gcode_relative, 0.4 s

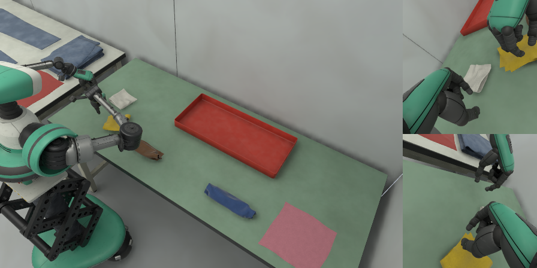R 440 84 99, -2 -4 -100, 60 80 -5, 8, tips 15 30 124, 16 63 126, 6 43 74, -10 40 66, -21 39 60. L 525 226 111, 8 -9 -99, -67 73 -12, 16, tips 15 -25 124, 15 -68 125, 6 -43 74, -10 -40 66, -21 -39 59. Base. Camera -218 -1026 1274, 55 36 -76, 58 -82 3

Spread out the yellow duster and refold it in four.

T1 G91 G1 X-9.8 Y-18.6 Z-10.7 A1.1 B-0.5 C-12.4 S7.8
T2 G91 G1 X-27.3 Y-0.6 Z-1.7 A1.6 B2.2 C15.4 S15.7
